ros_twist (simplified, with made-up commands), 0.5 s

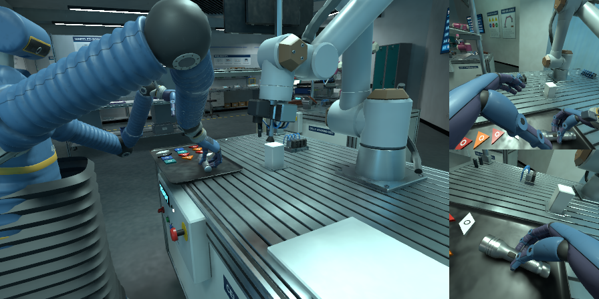R 650 -30 34, -7 49 -87, 95 -23 -20, 23, tips 14 23 144, 24 60 142, 6 63 143, -10 63 138. L 633 116 242, 18 -73 -66, -98 -10 -16, 116, tips 15 27 139, 23 -111 142, 6 -111 142, -11 -112 137. Camera 307 -1007 367, 39 88 -26, 91 -42 -5

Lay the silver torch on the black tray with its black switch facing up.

right_twist: {linear: {x: -0.002, y: -0.001, z: -0.001}, angular: {x: 0.00, y: 0.00, z: 0.00}}
right_gripper: {position: 0.009}
right_thumb: {thumb_x: 0.000, thumb_y: 0.000, thumb_z: 0.000}
right_index: {index_x: 0.000, index_y: 0.000, index_z: 0.000}
right_middle: {middle_x: 0.000, middle_y: 0.000, middle_z: 0.000}
right_ring: {ring_x: 0.000, ring_y: 0.000, ring_z: 0.000}
left_twist: {linear: {x: 0.000, y: 0.000, z: 0.000}, angular: {x: 0.00, y: 0.00, z: 0.00}}
left_gripper: {position: 0.116}
left_thumb: {thumb_x: 0.000, thumb_y: 0.000, thumb_z: 0.000}
left_index: {index_x: 0.000, index_y: 0.000, index_z: 0.000}
left_middle: {middle_x: 0.000, middle_y: 0.000, middle_z: 0.000}
left_ring: {ring_x: 0.000, ring_y: 0.000, ring_z: 0.000}
